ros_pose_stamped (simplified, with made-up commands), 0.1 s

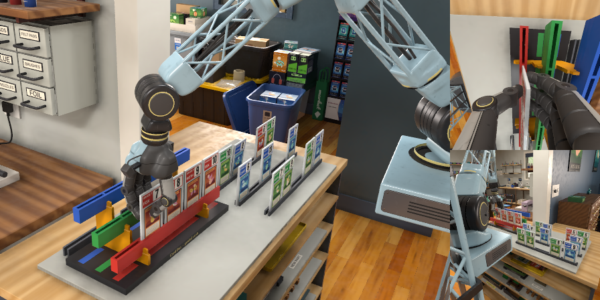R 654 445 163, 7 -1 -100, 99 -10 8, 0, tips 0 -13 175, 30 9 178, 0 9 178, -30 10 178. Base. Camera 92 1245 743, 39 -83 -40, -89 -45 5
pose: {position: {x: 0.6537, y: 0.4446, z: 0.1625}, orientation: {x: 0.740, y: 0.671, z: 0.024, w: 0.029}}
gripper: {position: 0.0000}
thumb: {thumb_x: 0.0000, thumb_y: -0.0134, thumb_z: 0.1755}
index: {index_x: 0.0303, index_y: 0.0087, index_z: 0.1776}
middle: {middle_x: 0.0000, middle_y: 0.0095, middle_z: 0.1776}
ring: {ring_x: -0.0303, ring_y: 0.0099, ring_z: 0.1776}
base: {forward: 0.0000, left: 0.0000, turn_left: 0.000}

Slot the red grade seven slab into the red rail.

pose: {position: {x: 0.6529, y: 0.4445, z: 0.1583}, orientation: {x: 0.740, y: 0.671, z: 0.024, w: 0.029}}
thumb: {thumb_x: 0.0000, thumb_y: 0.0146, thumb_z: 0.1604}
index: {index_x: 0.0303, index_y: -0.0092, index_z: 0.1688}
middle: {middle_x: 0.0000, middle_y: -0.0052, middle_z: 0.1702}
ring: {ring_x: -0.0303, ring_y: -0.0082, ring_z: 0.1696}
base: {forward: -0.0001, left: 0.0000, turn_left: 0.000}
